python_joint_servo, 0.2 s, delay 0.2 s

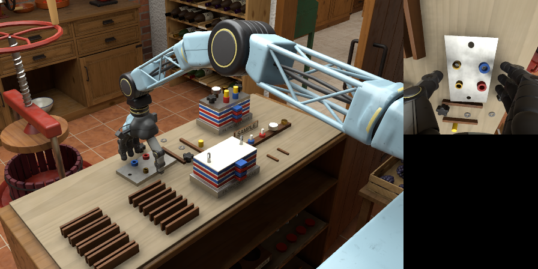R joints 6 79 12 43 -14 58 -3, 970 -21 50, 0 0 -100, 99 12 0, 126, tips 0 -75 176, 30 73 178, 0 74 178, -30 73 178. Torso joints 685. Base. Camera -8 564 810, 65 -56 -51, -66 -75 -1
arm.servo_j([0.099, 1.387, 0.211, 0.755, -0.244, 1.020, -0.054])
arm.gripper.move(0.126)
arm.move_thumb(0.000, -0.075, 0.176)
arm.move_index(0.030, 0.073, 0.178)
arm.move_middle(0.000, 0.074, 0.178)
arm.move_ring(-0.030, 0.073, 0.178)
torso.move(0.685)
base.move(0.000, 0.000, 0.000)

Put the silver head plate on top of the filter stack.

arm.servo_j([0.097, 1.414, 0.208, 0.736, -0.244, 1.010, -0.056])
arm.move_thumb(0.000, -0.076, 0.176)
arm.move_index(0.030, 0.073, 0.177)
arm.move_middle(0.000, 0.074, 0.177)
